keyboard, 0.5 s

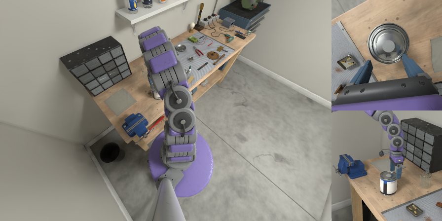R -78 669 619, 0 100 0, -85 0 -53, 84. Base. Camera 804, 0 88 47, 100 0 0

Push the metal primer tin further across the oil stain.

> d7 r84 s25 z10
